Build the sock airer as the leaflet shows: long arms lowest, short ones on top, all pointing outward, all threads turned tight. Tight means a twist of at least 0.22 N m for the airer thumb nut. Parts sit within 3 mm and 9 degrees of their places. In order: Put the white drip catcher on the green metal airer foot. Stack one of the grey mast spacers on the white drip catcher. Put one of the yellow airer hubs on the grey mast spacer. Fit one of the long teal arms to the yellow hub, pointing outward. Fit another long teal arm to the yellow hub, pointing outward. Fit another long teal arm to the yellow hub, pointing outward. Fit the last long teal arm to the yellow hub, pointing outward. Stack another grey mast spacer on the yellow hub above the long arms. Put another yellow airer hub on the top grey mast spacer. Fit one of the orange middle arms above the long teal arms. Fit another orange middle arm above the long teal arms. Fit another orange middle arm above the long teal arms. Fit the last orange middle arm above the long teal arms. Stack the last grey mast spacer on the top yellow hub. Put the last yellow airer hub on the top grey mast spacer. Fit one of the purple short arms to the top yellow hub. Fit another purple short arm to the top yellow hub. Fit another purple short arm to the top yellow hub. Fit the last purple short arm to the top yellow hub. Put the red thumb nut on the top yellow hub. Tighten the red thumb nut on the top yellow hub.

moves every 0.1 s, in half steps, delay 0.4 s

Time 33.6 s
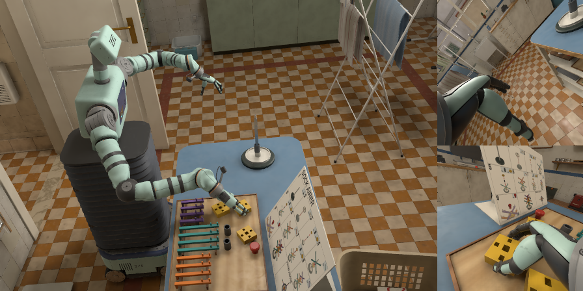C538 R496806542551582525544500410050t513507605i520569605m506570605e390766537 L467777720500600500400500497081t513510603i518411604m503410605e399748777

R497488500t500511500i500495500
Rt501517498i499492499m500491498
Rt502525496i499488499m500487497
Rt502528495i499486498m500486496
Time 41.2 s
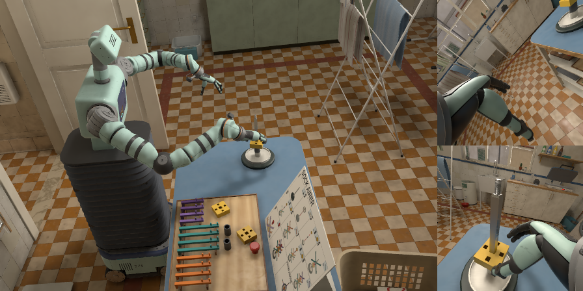C538 R515781613513583554597500476052t513506605i520571606m506570606e421759561 L467777720500600500400500497081t513510603i518411604m503410605e399748778

R430510390477534509500t500506500i500497500
R430510390474540512500t500507499i499495499m499495498
R430512390473544517500t500501500i500497500m500498500
R432512388473546519500t500504499i500497499m500497499
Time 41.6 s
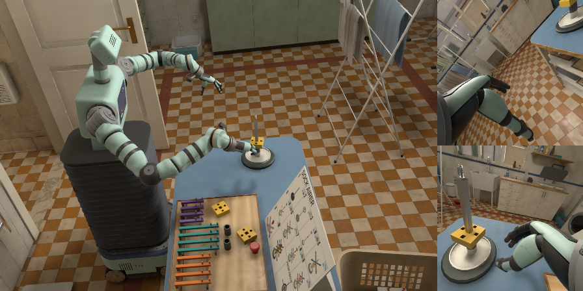C538 R503783592517587547594500466028t513517605i520558606m506557606e408758545 L467777720500600500400500497081t513510603i518411604m503410605e399748778

R432512388475548524500t501513496i499494498m500495498
R432512388475550526500t500501500i500501500m500501500
R432512388477550528500
R432514388478550529500
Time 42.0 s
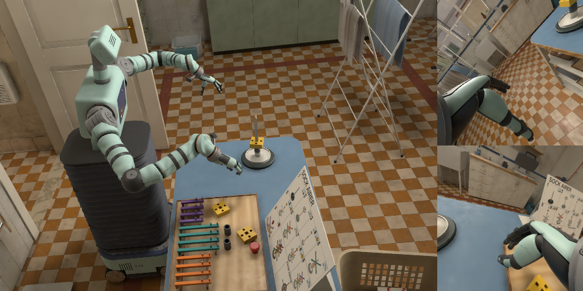C538 R489786567519595524578500438020t513522604i520555605m506555605e397752534 L467777720500600500400500497081t513510603i518411604m503410605e399748777

R433512387483550530500
R433514387484548531500
R433514387487546531500
R431514386491544529500
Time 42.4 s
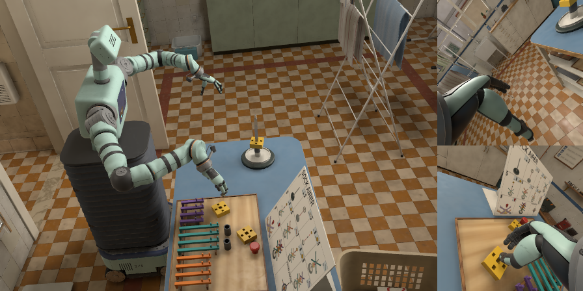C538 R474790542505600503550501414018t513524604i520555605m506555605e391744529 L467777720500600500400500497081t513510603i518411604m503410605e399748777

R431516386495540527500
R433518390496534523500
R442518407497520516500
R454514430496508507500
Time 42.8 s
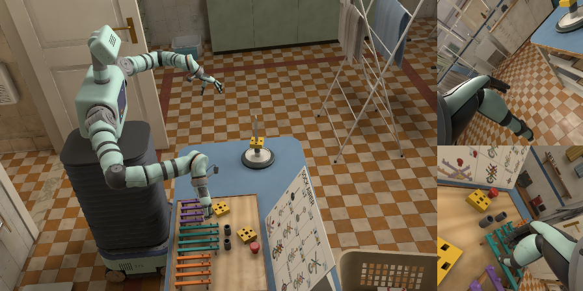C538 R459793517482598497518501402020t513523604i520556605m506555605e388740527 L467777720500600500400500497081t513510603i518411604m503410605e399748777

R467512455
R481510476
R491504489
hold
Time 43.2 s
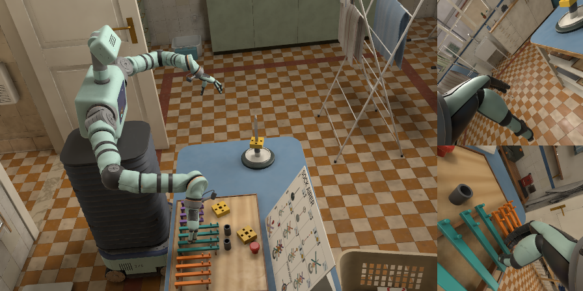C538 R446797497470596500502500400020t513523604i520556605m506555605e385739526 L467777720500600500400500497081t513510603i518411604m503410605e399748777

hold
hold
hold
hold
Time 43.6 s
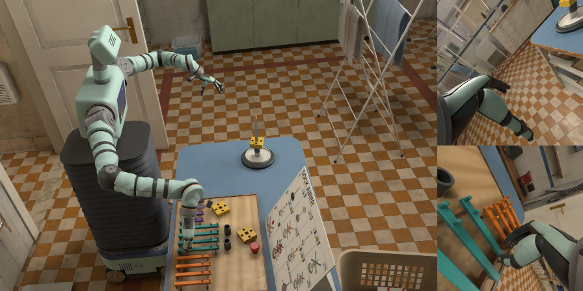C538 R444799493470595499501500400020t513523604i520556605m506555605e384739525 L467777720500600500400500497081t513510603i518411604m503410605e399749777

R499496504
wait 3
R499514502
R499528502500502500500t500502500i500497500m500497500
R499524502t500505500i500495500m500495500
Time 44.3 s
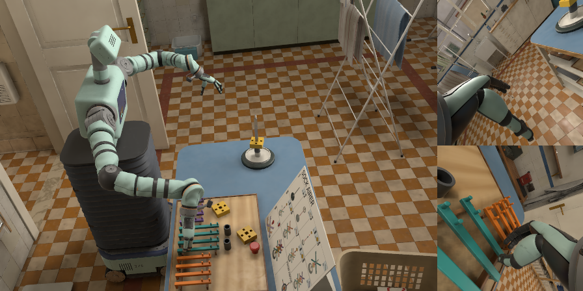C538 R444799494470595499501500400020t513523604i520556605m506555605e384739525 L467777720500600500400500497081t513510603i518411604m503410605e399748777

R500512500
R499504502t500504500i500495500m500495500
Rt500504500i500495500m500496500
Ri500498500m500498500
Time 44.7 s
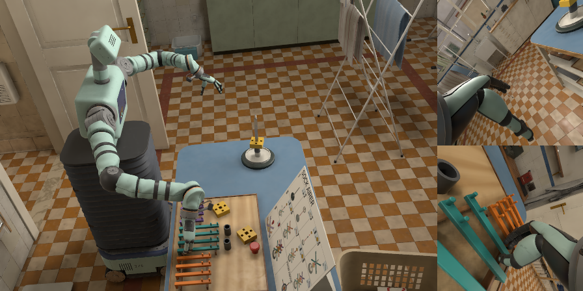C538 R444804493470595500501500400014t513526604i520553605m506552605e385742526 L467777720500600500400500497081t513510603i518411604m503410605e399749777

Rt501506498i499498499m500498499
Rt501513495i499495497m499495497
Rt502517493i498493497m499493496
R499488502
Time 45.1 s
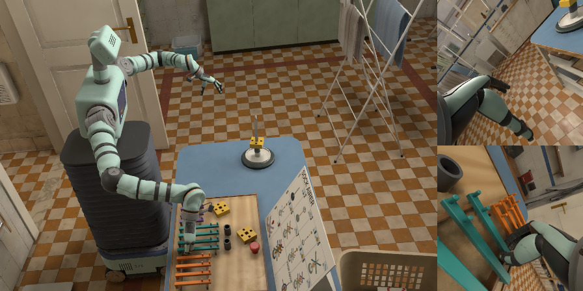C538 R445805494470595500501500400009t513527605i520550606m506549606e385743526 L467777720500600500400500497081t513510603i518411604m503410605e399748777

R497478503i499491497m500492496
R496468502
R497464500t501515495
R499470502
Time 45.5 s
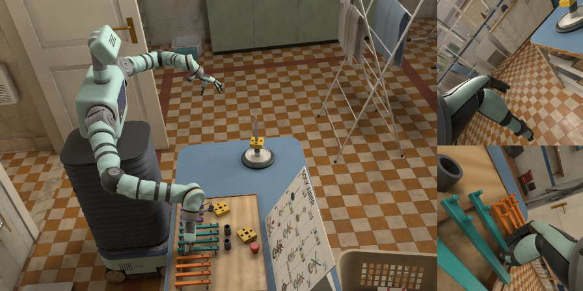C538 R445804493470595500501500400007t513530604i519550605m505549605e385742526 L467777720500600500400500497081t513510603i518411604m503410605e399749777

R499482502
R497490500
hold
hold
